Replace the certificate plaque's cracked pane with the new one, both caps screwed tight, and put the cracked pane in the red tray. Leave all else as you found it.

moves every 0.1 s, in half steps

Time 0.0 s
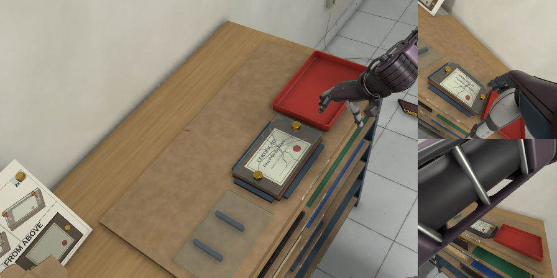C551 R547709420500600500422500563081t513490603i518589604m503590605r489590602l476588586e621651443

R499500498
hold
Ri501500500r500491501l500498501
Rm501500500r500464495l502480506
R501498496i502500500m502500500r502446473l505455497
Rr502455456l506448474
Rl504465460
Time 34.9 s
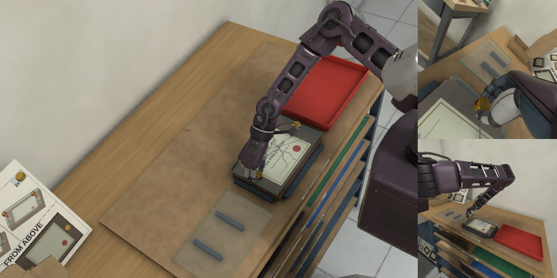C551 R495760418500600500446500416018t513524604i520555605m504554604r491533554l482533548e551671456

R501498498500398500500t503532485i498482494m500485494r500500497l501500498
R499498498500384500500t502528488i497485495m501487495
R499498496500382500500t501522492i497488497m501489496r500500498l500500498
R501498496502382501500t500516495i497491498m500492497r500500498l500500498
R501500496502382501500t500511497i498493498m500494498r500500498
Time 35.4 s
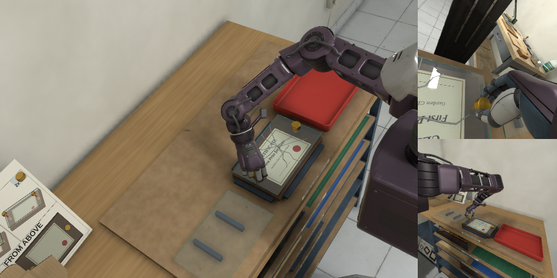C551 R495760418500600500543500410019t513524604i520556605m504555605r492533551l482533545e539682449

R501500496502382501500t499508498i499495499m501496499r500500498l500501498e422492433
R501500496502384499500t499505499i499496499m501497499r500501498e412460416
R501500498502382499500t499505499i500497499m501499499e414442408
R500498500502384501500t499504499i500498499l500501500e435452416
R502498501502384501500t499503499m500499500r500501501l500500501
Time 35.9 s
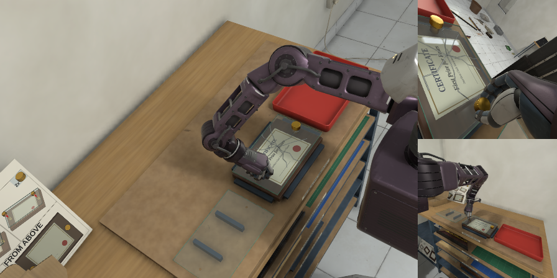C551 R494760418500600499600500491021t513523604i520556605m505556605r492534549l482534544e520674430

R502500501502382501500t499506498i499496499m500497499e477480464
R502498501501382498500t500511497i499495499m500495499e492484485
R501500498501382498500t501518495i499493498m500492497r500501499e502488501
R501500498502382501500t501521493i499492497m500491496l500501499e509492513
R501498498501382502500i499492498r500501498
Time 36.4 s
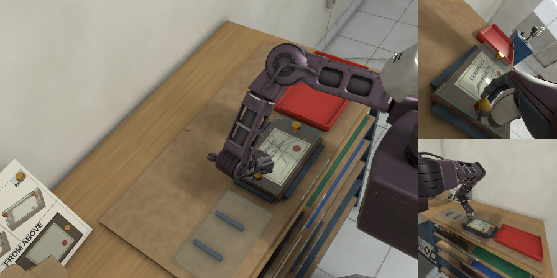C551 R495760418500600500557500582019t513523604i520554604m505555605r492535549l482534544e518670426

R500498500499386502500t501518494i499493498m500492497
R502498501500386500500t501517495l500501499e514468515
R502498501500384500500t500515496i499494499m500493498r500501499e523478530
R502500499500382500500t500513497i499495499m500494498e541500558
R502500499500382500500t499511497i499496499m500496498e568522589
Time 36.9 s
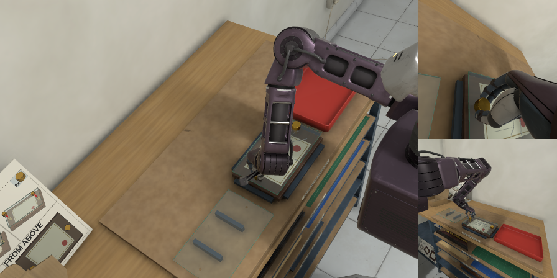C551 R495760418501600500458500591019t513523604i521555605m506555605r492536547l481536543e523664433

R502500499498384501500t499508498i499497499m500496499e588530599
R500498500498384501500t499505498i499498499m500497499l501499500e601532594
R501498498499384502500t499504499r500499501l501499501e615532590
R501500498499384502500t499505499r500499502e612534573
R500498500499404502500t499509498i499496499m500495498e586520548
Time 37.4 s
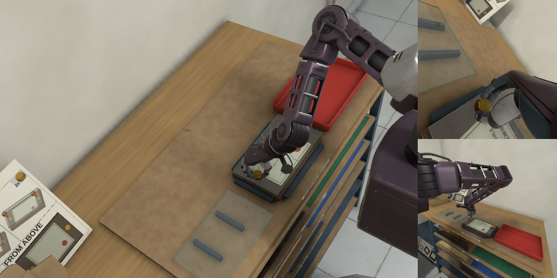C551 R495760418501600501401501512021t513522604i520555605m505556605r492536549l482535544e548672455

R500498500499446502500t500515496i499494498m500493497
Rt500517495i499492498m499491497r500500499
Rl500500499
Rr499501498
R500498500t500513497i499495499m500494498
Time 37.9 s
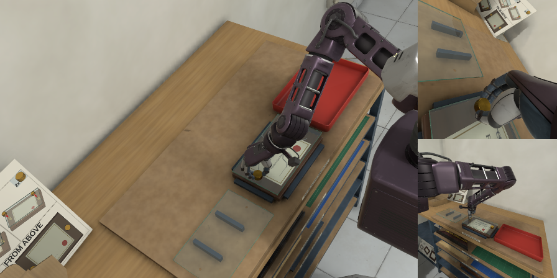C551 R495760418500600500400500497019t513523604i520555605m505555605r492536548l482535543e553673458

R500498500500506500500t500505499i500498499m500498499r500500501
R500498500500516500500t500499500i500501500m500501500l500500501e511522505
R499500498500552500500t500497500i500503500m500503500e513558506
R499500498500590500500t500495500i500505500m500505500
R501500498500604500500t500495500i500506500m500506500r500500502l501499502
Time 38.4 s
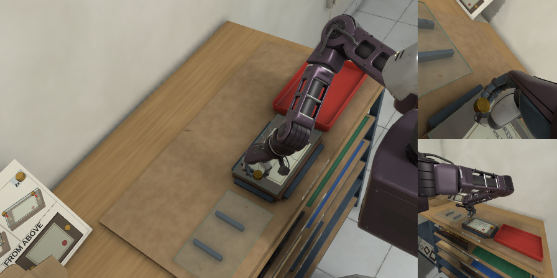C551 R495759418500600500408500540027t513519605i520559605m505559605r492536549l482535544e553682458

R500500494500598500500l501499503e435526464
R500502492499598498500t500498500r500498503l500499502e389452436
R499500496501606498500m501501500r500498503
R497496503504616499500r500500503l500500501
R499498502504618499500r500500503e410442403
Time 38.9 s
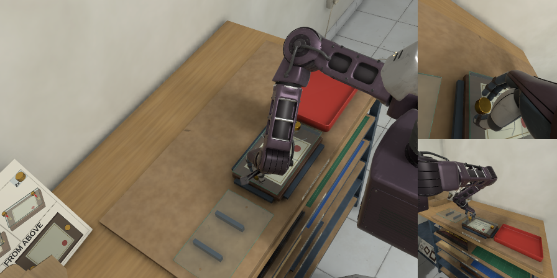C551 R494760418500600499477501597033t513516605i520562605m505562605r492534553l482533547e529674441

R502496501502620499500l500500501e433464416
R502496499502620499500l500500501e457484440
R501496498502620499500r500500501l500500501e471496456
R499500498500618500500l500500501e479504467
R499500498500618500500l500500501e486506477
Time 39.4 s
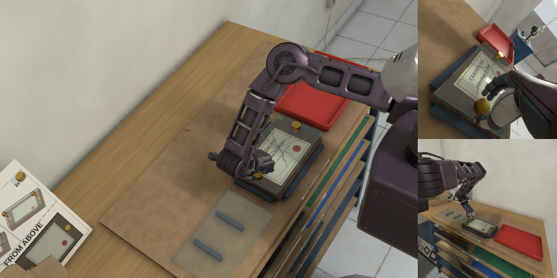C551 R495760418500600500573500568034t513516605i520562605m506562605r492534555l482533548e518669426

R499498498500620500500l500499502e495508490
R501498498500618500500e499512502
R501498498500616500500
R501500498500616500500
R502500499498616499500e541526560
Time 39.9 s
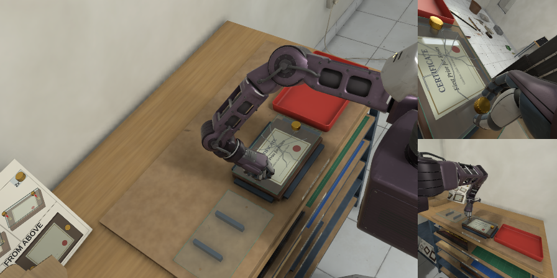C551 R494760418500600501595500470034t513516605i520562605m506562605r492534555l482532550e520673429

R502500499498618499500e554524572
R502498499500616500500
R502498499500618500500
R501498498499618502500
R501498496499618502500
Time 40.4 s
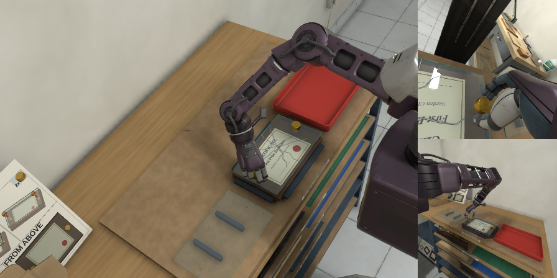C551 R494760418501600500533500405034t513516605i520562605m506562605r492534555l482532550e534675446

R501498496499618502500e597506568
R503498497499616502500e596506557
R501498496499616502500
R500496494499600502500
R500496494499558502500
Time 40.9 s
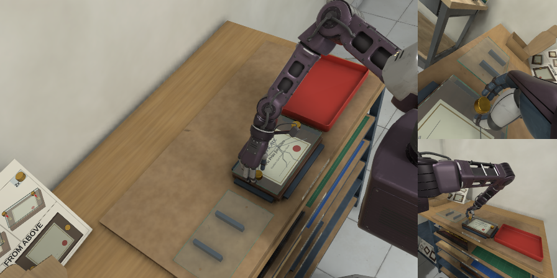C551 R495760419501600500438501422034t513516605i520562605m506562605r492534555l482532550e550669456

hold
hold
hold
hold
R499498496502500501500
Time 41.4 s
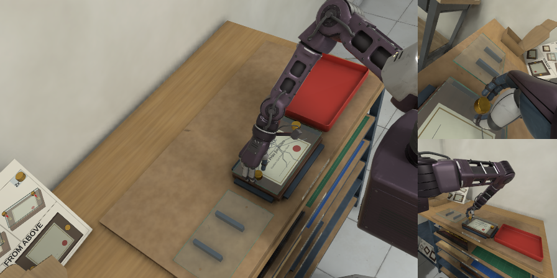C551 R495760418500600500431500427034t513516605i520562605m506562605r492534555l482532550e550667456

Rt500505500i499496500m500495500
hold
R501500498500498500500t500505500i500496500m500495500
Rt500504500i500496500m500496500
R501500498500494500500t500508499m500496499
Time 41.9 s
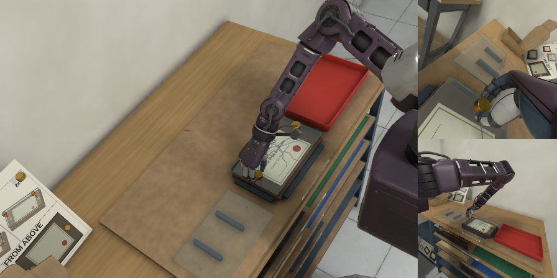C551 R495760418500600500432500427023t513521605i520557605m506557605r492534555l482532550e549667455

R499500496500488500500t502522493i499491498m499490496r500500498l501501498
R499500496500468500500t504534484i498484494m499484492
R499500496500432500500t504532485m499485493r500500497
R501498498500400500500t503528489i498486496m500487495l501500498
R501498498500386500500t501524491i498488497m500488496r500500498
